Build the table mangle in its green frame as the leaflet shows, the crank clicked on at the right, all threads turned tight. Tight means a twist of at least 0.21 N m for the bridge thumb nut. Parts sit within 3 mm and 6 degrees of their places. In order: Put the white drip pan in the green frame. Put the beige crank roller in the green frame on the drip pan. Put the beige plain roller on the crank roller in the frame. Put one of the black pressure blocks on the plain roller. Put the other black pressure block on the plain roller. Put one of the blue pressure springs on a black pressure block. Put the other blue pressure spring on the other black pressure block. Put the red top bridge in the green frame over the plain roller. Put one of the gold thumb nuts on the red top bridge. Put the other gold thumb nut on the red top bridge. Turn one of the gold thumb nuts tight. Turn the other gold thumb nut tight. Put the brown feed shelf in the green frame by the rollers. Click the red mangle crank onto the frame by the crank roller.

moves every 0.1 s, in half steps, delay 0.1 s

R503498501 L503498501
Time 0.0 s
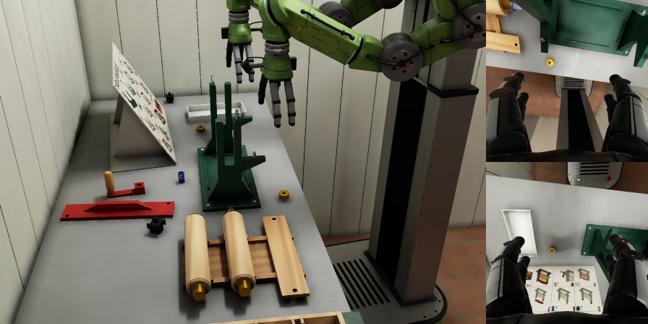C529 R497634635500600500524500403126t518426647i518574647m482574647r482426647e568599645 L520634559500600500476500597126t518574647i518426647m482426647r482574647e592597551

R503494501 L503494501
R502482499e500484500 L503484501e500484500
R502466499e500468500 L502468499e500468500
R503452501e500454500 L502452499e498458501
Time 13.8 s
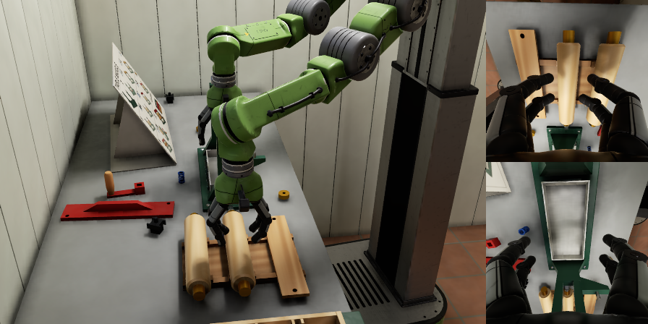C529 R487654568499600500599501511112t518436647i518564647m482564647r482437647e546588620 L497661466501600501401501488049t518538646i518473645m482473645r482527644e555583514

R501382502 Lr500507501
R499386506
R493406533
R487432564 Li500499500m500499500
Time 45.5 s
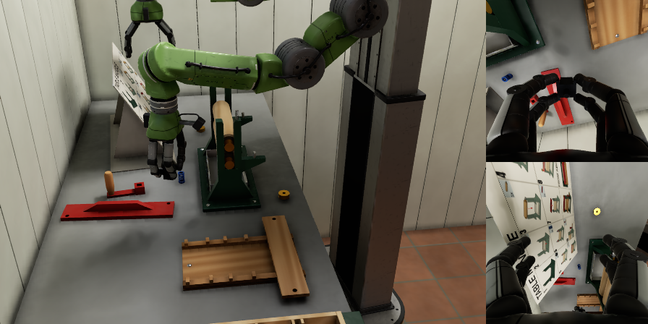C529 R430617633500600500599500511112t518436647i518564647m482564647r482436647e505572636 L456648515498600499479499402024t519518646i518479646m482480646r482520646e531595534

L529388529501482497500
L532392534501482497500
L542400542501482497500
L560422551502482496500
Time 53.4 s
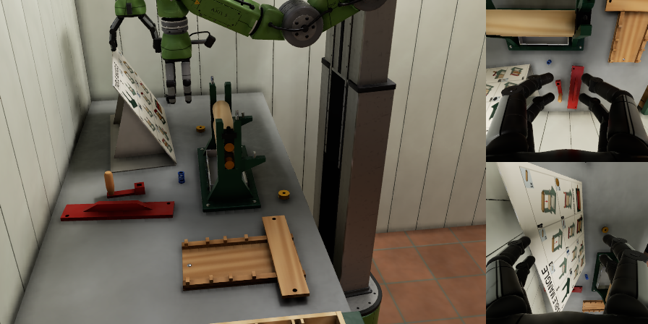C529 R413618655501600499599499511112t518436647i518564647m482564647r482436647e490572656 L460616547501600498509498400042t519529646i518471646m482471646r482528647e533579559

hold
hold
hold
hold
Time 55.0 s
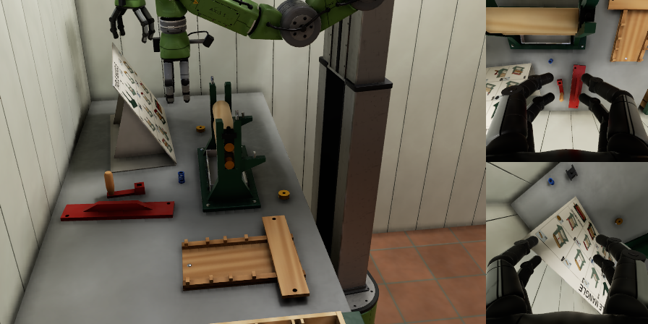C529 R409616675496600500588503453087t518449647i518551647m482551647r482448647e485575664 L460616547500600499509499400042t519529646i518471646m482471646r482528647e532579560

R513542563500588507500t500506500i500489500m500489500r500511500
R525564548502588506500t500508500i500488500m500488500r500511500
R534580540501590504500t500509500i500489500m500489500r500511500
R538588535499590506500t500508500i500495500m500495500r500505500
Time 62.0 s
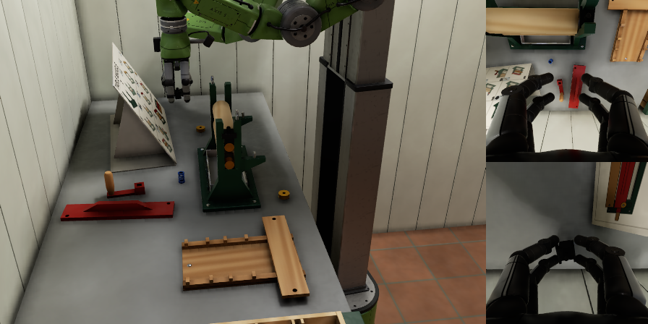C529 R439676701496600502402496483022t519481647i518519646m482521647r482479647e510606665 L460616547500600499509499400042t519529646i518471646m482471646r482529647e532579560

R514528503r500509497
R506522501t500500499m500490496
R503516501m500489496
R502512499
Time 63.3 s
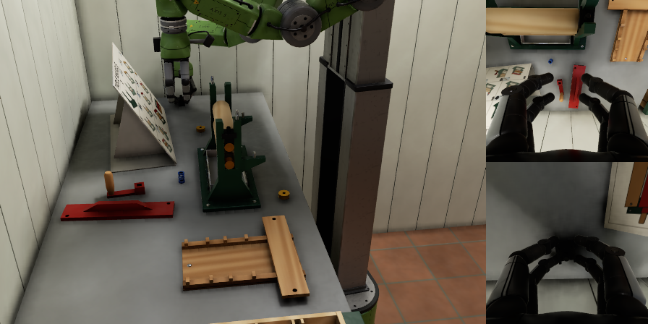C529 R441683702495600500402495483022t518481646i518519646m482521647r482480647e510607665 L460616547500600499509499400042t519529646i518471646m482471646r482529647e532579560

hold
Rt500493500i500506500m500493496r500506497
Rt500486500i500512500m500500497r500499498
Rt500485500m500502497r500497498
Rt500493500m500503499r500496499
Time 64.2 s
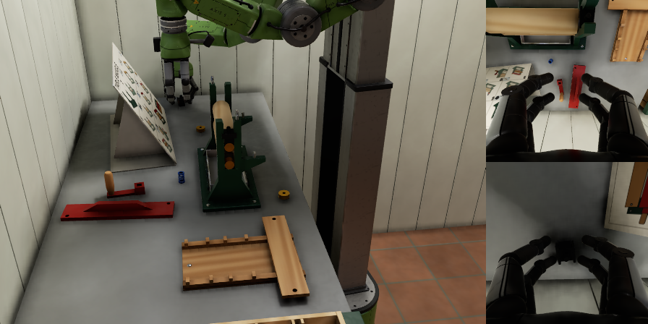C529 R441684702495600500402495483046t519469647i518531646m482527645r482473645e511607665 L460616547500600499509499400042t519529646i518471646m482471646r482529647e532579560

hold
hold
R502502503501492494500
R503502508501482490500
R502500506500486493500
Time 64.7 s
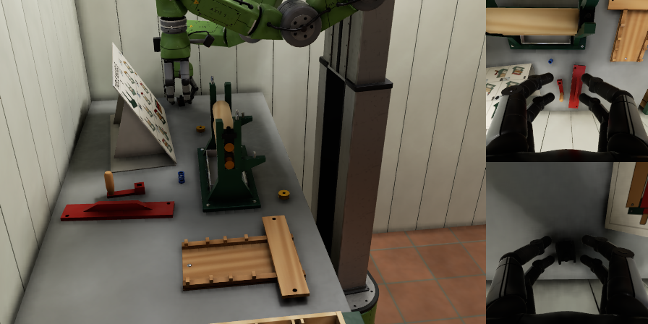C529 R441684702497600500402497481045t518469646i518531646m482530646r482470646e510607665 L460616547500600499509499400042t519529646i518471646m482471646r482528647e532579560

hold
hold
hold
hold
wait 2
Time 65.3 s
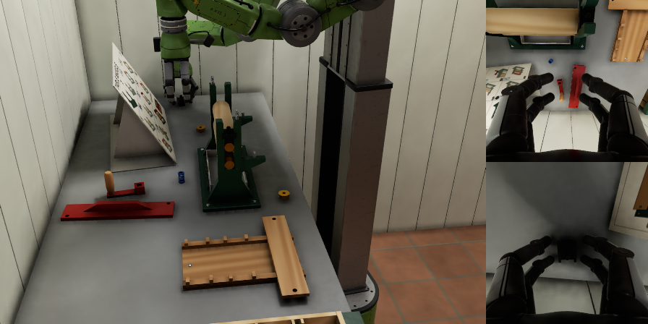C529 R442684703500600500403500475045t518469646i518531646m482530646r482470646e508606666 L460616547500600499509499400042t519529646i518471646m482471646r482529647e532579560

R502498499
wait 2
Rt500503500i500498500m500498500r500502500
Rt500508500i500492500m500492500r500508500
Rt500511500i500489500m500489500r500511500
Rt500502500i500497500m500497500r500503500
Rt500507498i500489497m500489497r500511497
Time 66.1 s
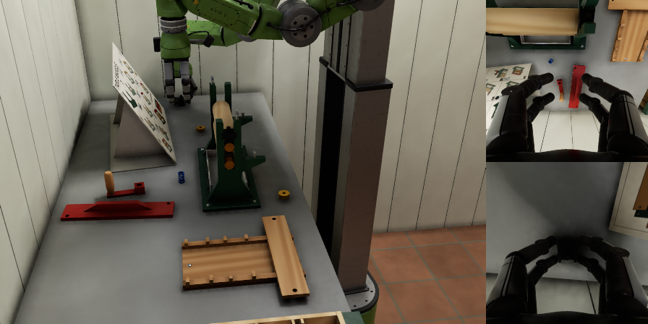C529 R442684703500600500403500475029t518478647i518523646m482522646r482478646e508606666 L460616547500600499509499400042t519529646i518471646m482471646r482528647e532579560

Rt500503500i500497500m500501500r500503500
Rt500505499i500495499m500494499r500505499
Rt500509497i500487496m500486496r500514496
Rt500515494i500478491m500476491r500522491
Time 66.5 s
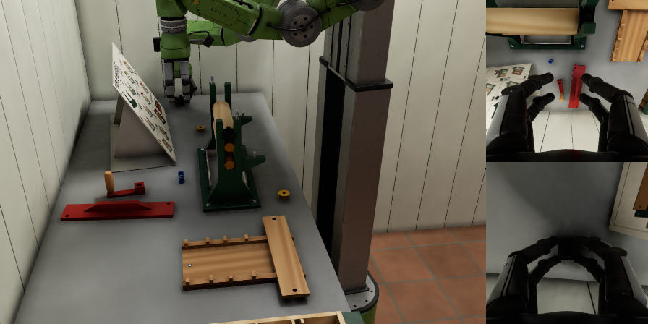C529 R442684703500600500403500475026t518480646i518521646m482521646r482479646e508606666 L460616547500600499509499400042t519529646i518471646m482471646r482529647e532579560

hold
hold
Rt500511496i500484494m500482493r500518493
Rt500509497i500487496m500486495r500514495
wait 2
R500470500500498500500t500509497
R493440500500496500500
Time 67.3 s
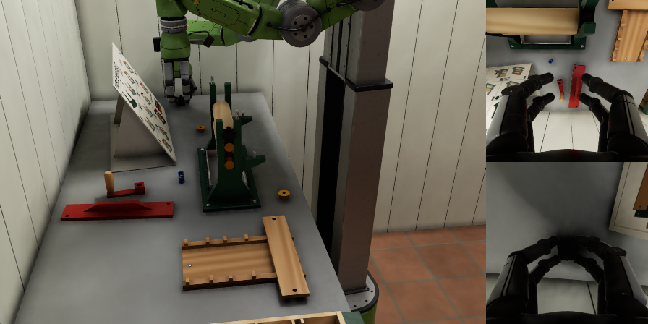C529 R442684703500600500403500475023t519481646i518520646m482520646r482480646e508606666 L460616547500600499509499400042t519529646i518471646m482471646r482528647e532579560

R472416497500488500500i500485495m500484494r500516494
R450404493500480500500t500511496i500483494m500482493r500518493
R442394485500474500500t500513495i500481493m500480492r500520492
R449390476500472500500i500480492m500479491r500521491
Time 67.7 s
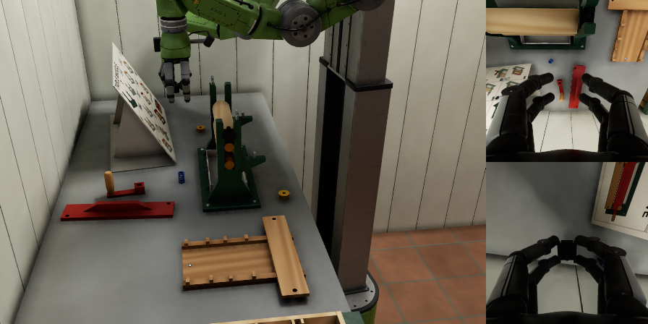C529 R434665702499600500406499465023t519481646i518520646m482520646r482480646e502603668 L461616547500600499509499400042t519529646i518471646m482471646r482528647e532579560

R462390465499472498500
R475388454499472498500
R482388444500472500500
R483388442500472500500
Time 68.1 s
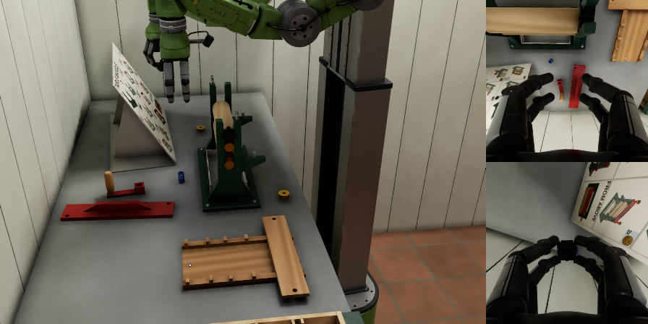C529 R427645695500600500414500448023t519481646i518519645m482520646r482480646e498598668 L460616547500600499509499400042t519529646i518471646m482471646r482529647e532579560

R483394434499472498500
R482402426499470498500
R484420410499470498500
R488440395499470498500
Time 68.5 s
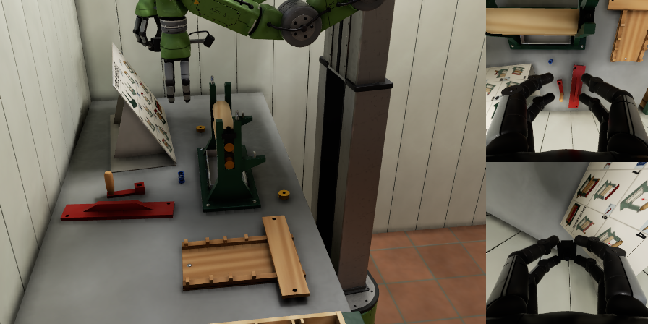C529 R423623682499600501427500432023t519481646i518519645m482520646r482480646e494587665 L461616547500600499509499400042t519529646i518471646m482471646r482528647e532579560

R496464385499472498500
R504484380499472498500
R523496379499470498500
R543498388498470501500
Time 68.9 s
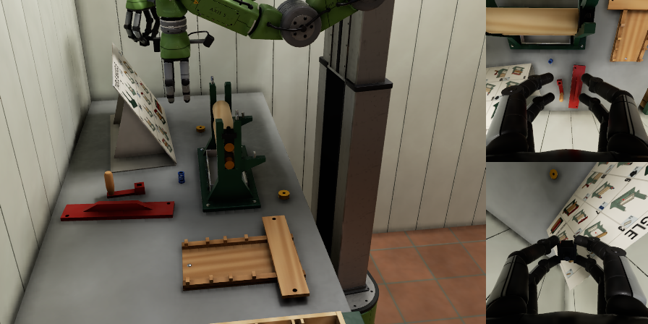C529 R421615658500600501443501418023t519481646i518519645m482520646r482480646e493580658 L460616547500600499509499400042t519529646i518471646m482471646r482529647e532579560

R568500400498470501500
R586500412497472499500
R598498423497472499500
R602500430499472498500
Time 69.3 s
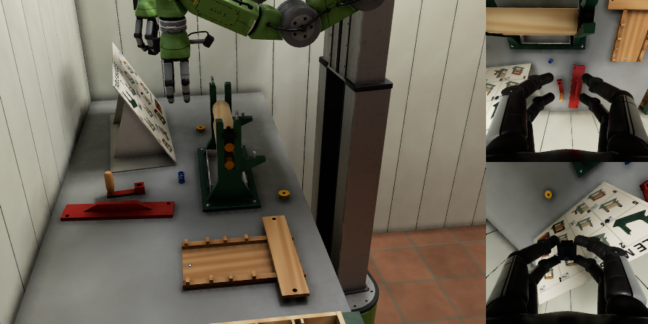C529 R434615636499600501462500407023t519481646i518519645m482520646r482480646e504580654 L460616547501600499509499400042t519529646i518471646m482471646r482529647e532579560

R609500440499472498500
R613500449499472498500e575484530 Le500502500
R616500454499472498500e568494537
R615502453498470497500e550502539
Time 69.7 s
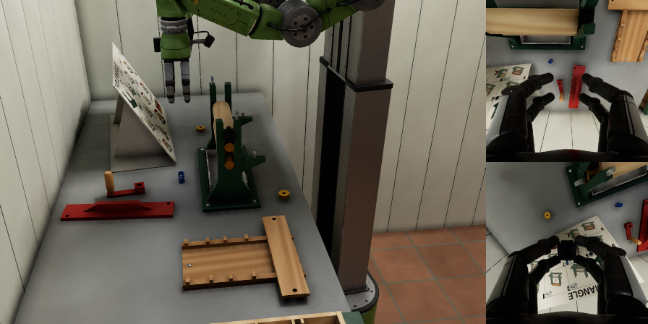C529 R457614623498600501482500402023t519481646i518519645m482520646r482480646e520579658 L461616547501600499509499400042t519529646i518471646m482471646r482528647e532579560

R603504439498470497500
R585504425501472497500
R561506426501476497500
R539504439499482498500
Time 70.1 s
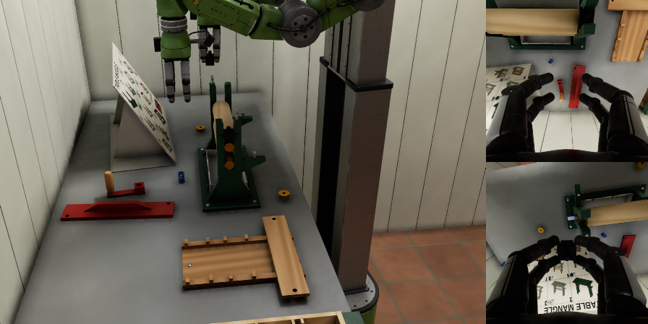C529 R480615608499600501506501400023t519481646i518519645m482520646r482480646e525581663 L461616547500600499509499400042t519529646i518471646m482471646r482528647e532579560

R517502465
R507500488
Rt499511496i501484494m501483493r501518493
Rt499508497i501488496m501486495r501515495
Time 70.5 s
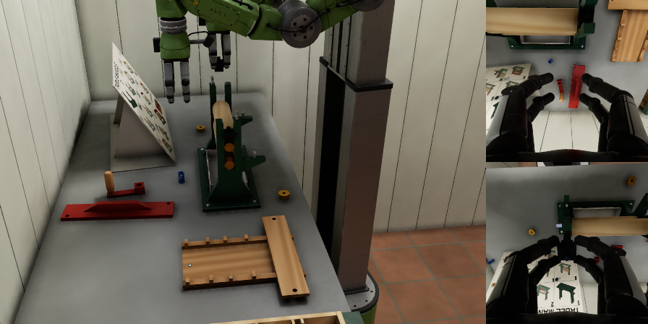C529 R483616602499600501511501401023t519481646i518519645m482520646r482480646e523581661 L460616546500600499509499400042t519529646i518471646m482471646r482529647e532579560

R502498503499500498500i501488496m501486495r501515495
Ri501488496m501486495r501515495
R502512499t500509497i501488496m501486495r501515495
R503532501500498500500e502516503
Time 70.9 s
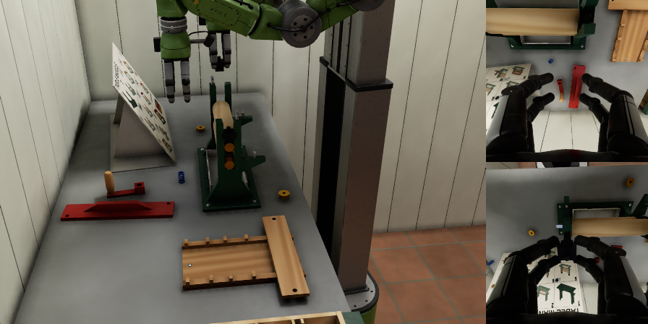C529 R483616602500600500511500401023t518480646i518520645m482520646r482480646e523582661 L461616547500600499509499400042t519529646i518471646m482471646r482529647e532579560

R501542502502498499500e503518505
R502540503
R503530501
R503522501498500501500
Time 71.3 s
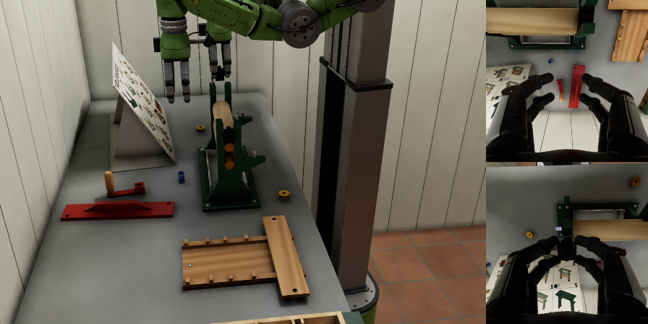C529 R483623602501600501512501401023t518480646i518520645m482520646r482480646e524585662 L460616546500600499509499400042t519529646i518471646m482471646r482529647e532579560

R503520501
R501518502
R501520502
R503524501
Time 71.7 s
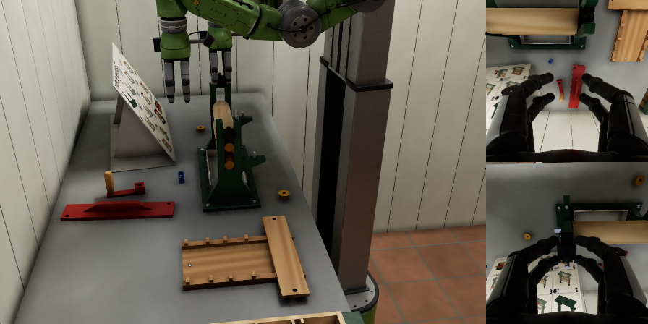C529 R483628602500600501512501401023t518480646i518520645m482520646r482480646e524589663 L460616547500600499509499400042t519529646i518471646m482471646r482529647e532579560

R503532501
R501542502
R501542502
R503532501t500510497i501486496m501484495r501516494
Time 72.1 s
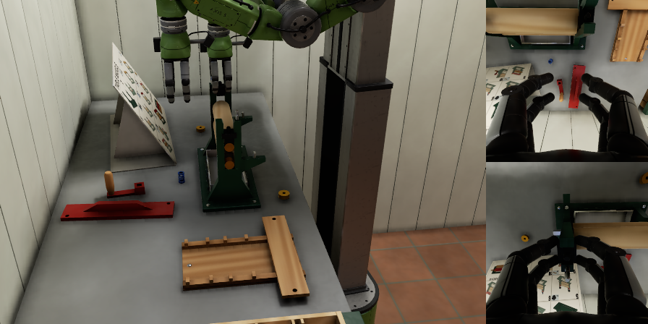C529 R483635602500600501512501401023t518480646i518520645m482520646r482480646e524593663 L460616547500600499509499400042t519529646i518471646m482471646r482529647e532579560

R503518501t500511496i501484494m501482493r501519492
Rt500509497i501487496m501486495r501515494
Ri501487496m501486495r501515494
Ri501487496m501485495r501515495
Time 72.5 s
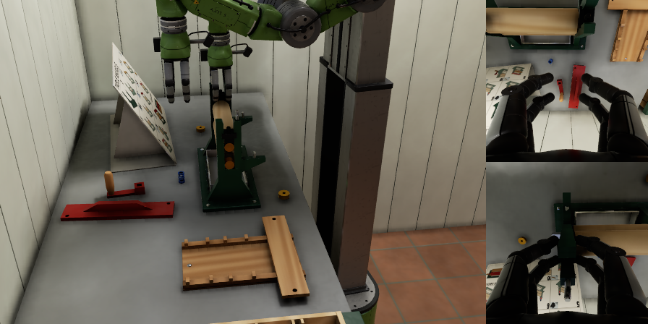C529 R483640602500600501512500401023t519481646i518520646m482520646r482480646e525595664 L460616547500600499509499400042t519529646i518471646m482471646r482529647e532579560

Ri501487496m501485495r501515495
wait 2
R501500502
hold
R501500502
hold
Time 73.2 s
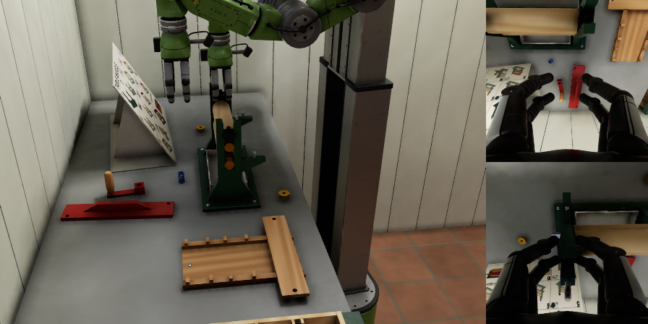C529 R483640602500600500512500401023t519481646i518520646m482520646r482480646e525596664 L461616547500600499509499400042t519529646i518471646m482471646r482529647e532579560

hold
Rt500504499i501493498m501493498r501508498
Rt500499500i500499500m500499500r500501500
Ri500501500m500501500r500499500
Rt500499500i500502500m500501500r500499500
Rt500498500i500502500m500502500r500498500
Rt500497500i500502500m500502500r500497500
Rt500494500i500506500m500506500r500494500
Rt500494500
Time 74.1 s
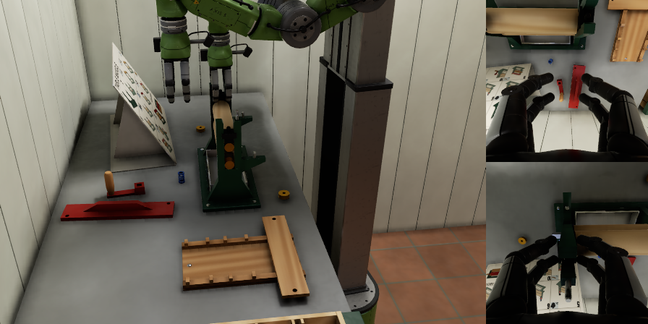C529 R483640602500600500512500401033t519475646i518524646m482524646r482475646e525596664 L460616547500600499509499400042t519529646i518471646m482471646r482528647e532579560

Rm500505500
Rr500498500
R503484501
R503456501
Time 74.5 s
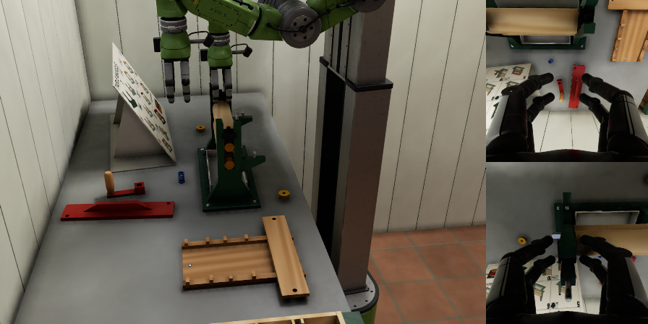C529 R483640602500600501512500401041t519471646i518528646m482529646r482472646e525596664 L460616547500600499509499400042t519529646i518471646m482471646r482529647e532579560

R503424501
R500396500
R481402515500504500500
R447438540501510502500
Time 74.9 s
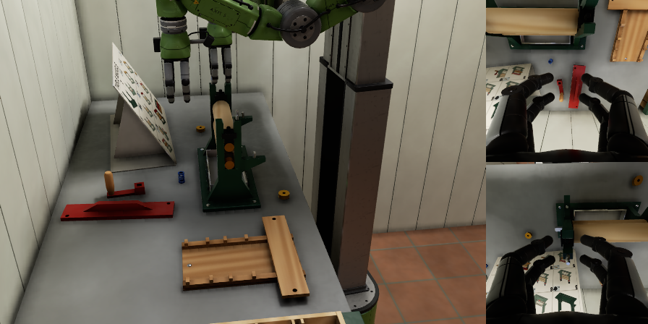C529 R483622602500600500512500401041t519471646i518528646m482529646r482471646e524588663 L460616547500600499509499400042t519529646i518471646m482471646r482528647e532579560

R418476561503516501500
R403500571503518501500e490484485
R398510574502518503500
R398512574503520505500
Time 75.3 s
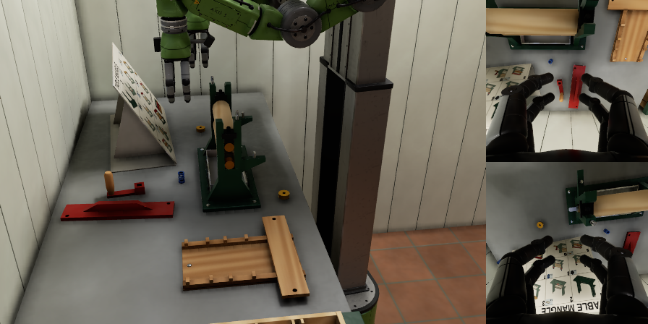C529 R465618615500600501500501400041t519471646i518528646m482529646r482471646e523580660 L461616547500600499509499400042t519529646i518471646m482471646r482529647e532579560

R398512574503520505500
R398512574502518503500
R398512574502518503500
R399512576503520505500
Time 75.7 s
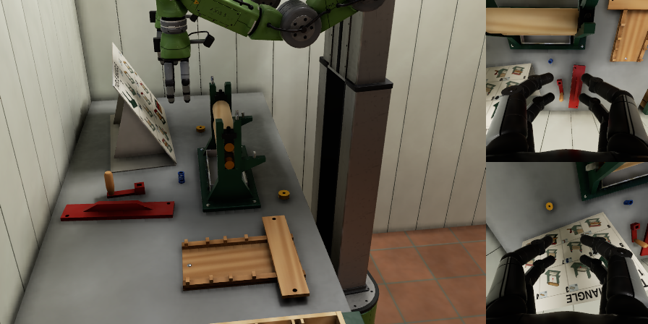C529 R443621631500600502487502401041t519471646i518528646m482529646r482471646e514581656 L460616547500600499509499400042t519529646i518471646m482471646r482529647e532579560

R404514580502522506500
R414518588502524506500
R431524598503528505500
R452532609503532505500
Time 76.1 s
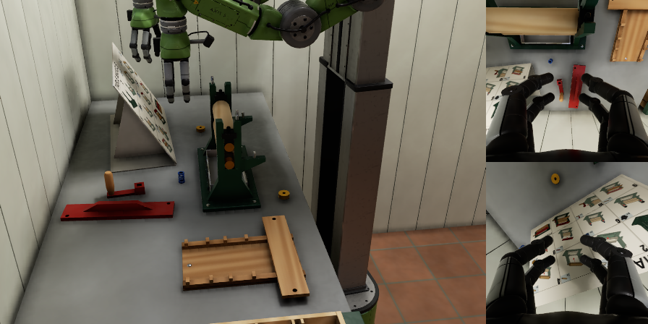C529 R423625648498600503470502405041t519471646i518528646m482529646r482471646e500583655 L460616547500600499509499400042t519529646i518471646m482471646r482528647e532579560

R471540615504536507500e484518527
R486542617504536507500
R498546616503538508500
R502552616503544508500
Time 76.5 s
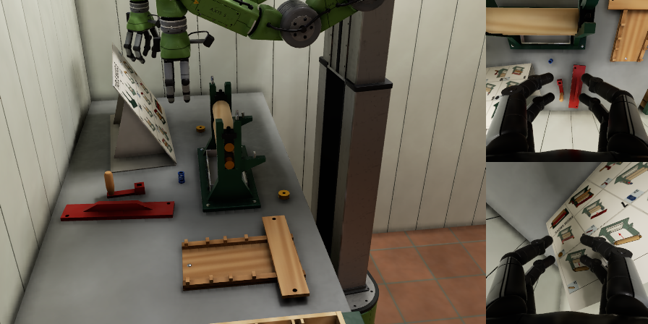C529 R417635675496600505444502417041t519471646i518528646m482529646r482471646e495588662 L460616547500600499509499400042t519529646i518471646m482471646r482528647e532579560

R507560608504550507500
R512570602506556506500
R507578594504556507500
R489582584504550507500
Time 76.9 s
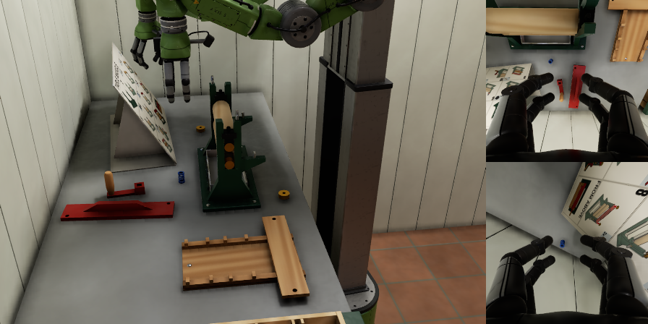C529 R419649697496600509417501445041t519471646i518528646m482529646r482471646e494594668 L460616547500600499509499400042t519529646i518471646m482471646r482529647e532579560

R473588568503534505500
R464598548502516503500
R471596524502504503500
R486580507
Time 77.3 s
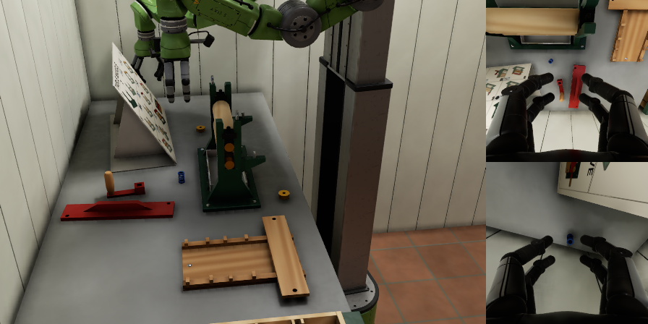C529 R413667708497599510409501458041t519471646i518528646m482529646r482471646e487595672 L460616547500600499509499400042t519529646i518471646m482471646r482529647e532579560

R497552499
R502522499
R503504498
hold
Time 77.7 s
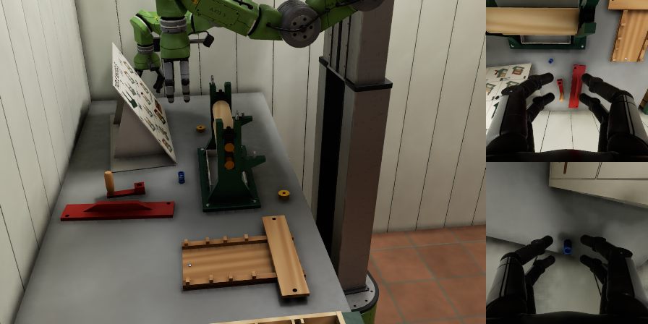C529 R412676709496599511409501458041t519471646i518528646m482529646r482471646e484596674 L460616547500600499509499400042t519529646i518471646m482471646r482529647e532579560

hold
hold
hold
R501498497
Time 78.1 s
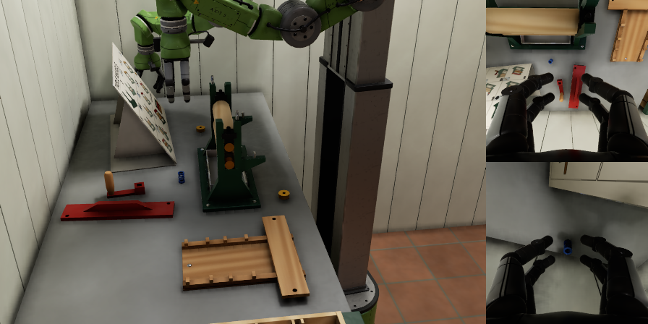C529 R411676709495599511409500458041t519471646i518528646m482529646r482471646e484596673 L460616547500600499509499400042t519529646i518471646m482471646r482529647e532579560

hold
hold
hold
R502522499t500504500i500497500m500496500r500504500
R502544499i500494499m500494499r500506499
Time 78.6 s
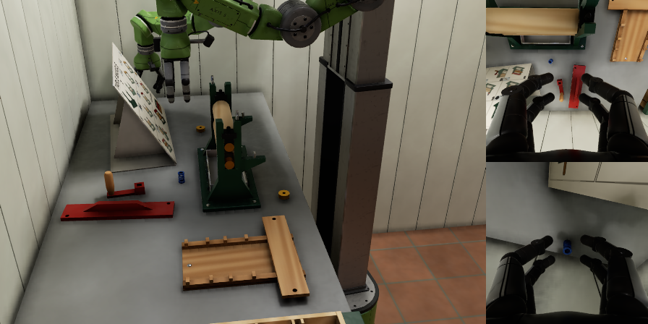C529 R411676708495599511409500458041t519471646i518528646m482529646r482471646e484596673 L460616547500600499509499400042t519529646i518471646m482471646r482528647e532579560

R502546499t500501500i500499500m500499500r500501500
R502532499t500502500i500498500m500497500r500503500
R503518498t500508498i500489498m500489498r500511498
Rt500502500i500498500m500498500r500502500
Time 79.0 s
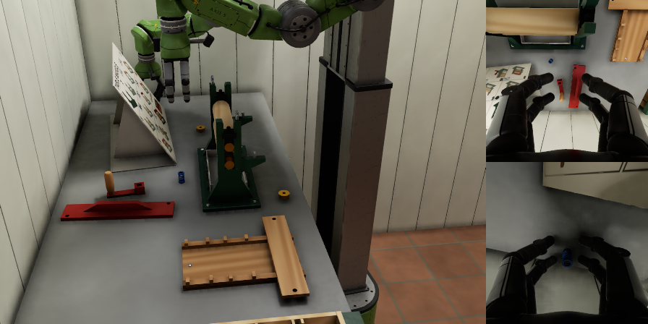C529 R411685708495599511409501458035t519474646i518525646m482526646r482475646e482596674 L460616547500600499509499400042t519529646i518471646m482471646r482528647e532579560

Rt500498501i500502501m500502501r500497501
hold
hold
hold
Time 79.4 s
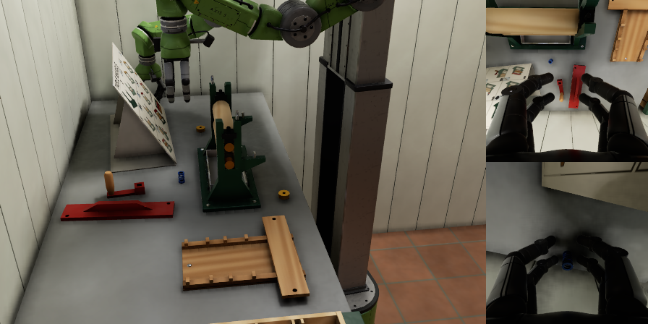C529 R412686708495599511409500458033t519475647i518524647m482524647r482475647e482596674 L460616547500600499509499400042t519529646i518471646m482471646r482529647e532579560

Rt500506500i500494500m500494500r500506500
Rt500511500i500490500m500490500r500511500
Rt500504499i500494499m500494499r500506499
Rt500501500i500499500m500499500r500501500
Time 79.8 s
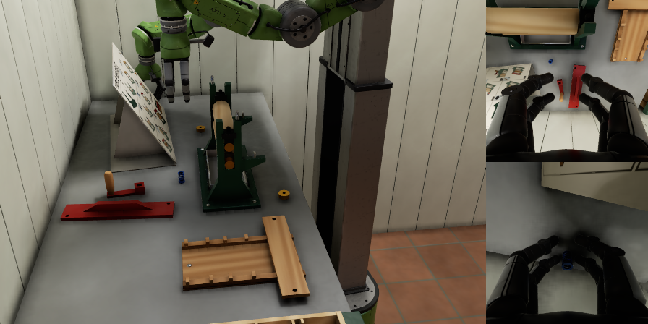C529 R411686708495599511409500458019t519483647i518518647m482518647r482482647e482596674 L460616547500600499509499400042t519529646i518471646m482471646r482528647e532579560

Rt500503500i500497500m500497500r500503500
Rt500505499i500495499m500495499r500505499
Rt500502500i500499500m500498500r500502500
Rt500501499i500499499m500498499r500502499
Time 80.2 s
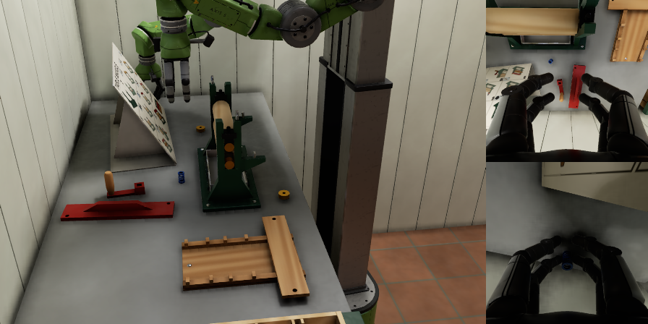C529 R411686708495599511409500458013t519486646i518514646m482516646r482484646e482596674 L460616547500600499509499400042t519529646i518471646m482471646r482528647e532579560

Rt500504499i500495498m500493498r500507498
Rt500507497i500489496m500488495r500512495
Rt500507497i500489496m500487495r500513495
hold
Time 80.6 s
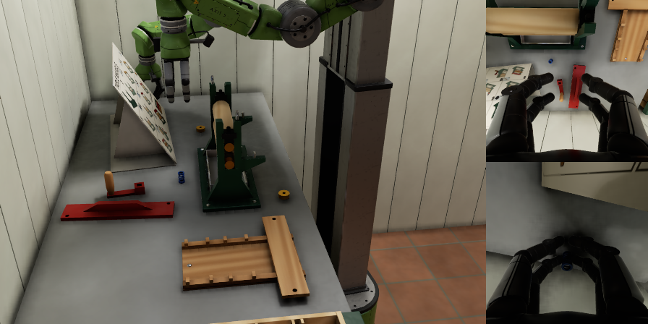C529 R411686708495599511409500458001t519491644i518508643m482514646r482486646e482596674 L460616547500600499509499400042t519529646i518471646m482471646r482529647e532579560

Ri500497499
Rt500499501i500502501m500492497r500508497
Rt500496502i500506502m500497499r500503499
Rt500494503i500508504m500500501r500500501
R503496501r500501501
hold
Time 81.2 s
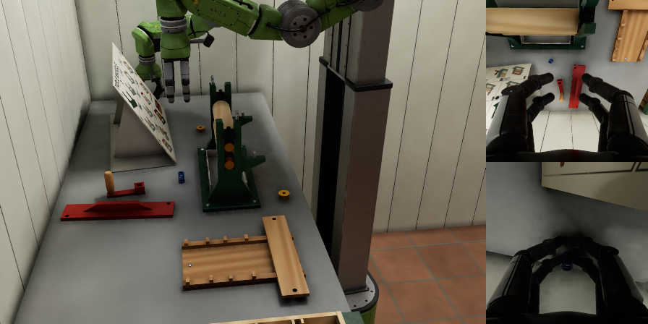C529 R411686708495599511409500458006t519488645i518510645m482515646r482485646e482596674 L460616547500600499509499400042t519529646i518471646m482471646r482528647e532579560

Rm500498500
Rm500497500r500503500
Rr500503499
Rt500496499i500503499m500497499
hold
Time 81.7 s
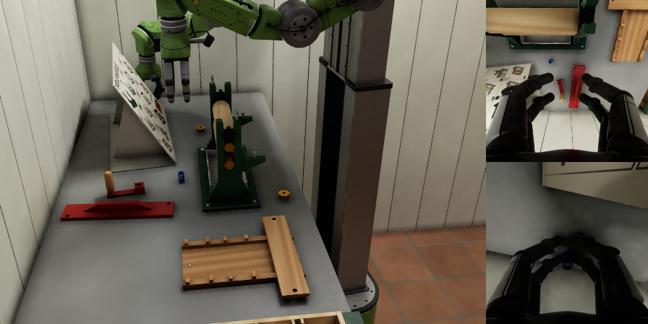C529 R412686708495599511409500458012t519486647i518513647m482516648r482485648e482596674 L460616547500600499509499400042t519529646i518471646m482471646r482529647e532579560

Rt500495500
Rt500494500i500503500
Rt500493500i500504500
Rt500493500
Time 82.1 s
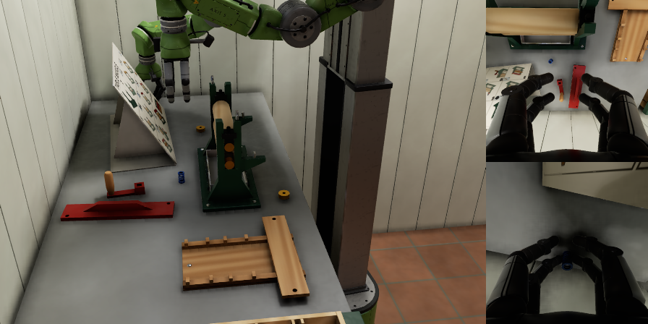C529 R412686708495599511409500458021t519480646i518516646m482515647r482485647e482596674 L460616547500600499509499400042t519529646i518471646m482471646r482529647e532579560

Rt500493500i500504500
hold
hold
hold
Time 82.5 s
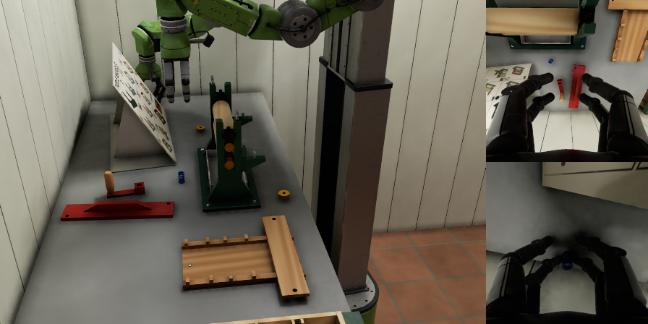C529 R412686708495599511409500458035t519471646i518521646m482515647r482485647e482596674 L460616547500600499509499400042t519529646i518471646m482471646r482529647e532579560

hold
Rt500500501i500505501m500496499r500504499
Rm500494498r500505498
Rr500506498
Ri500504500
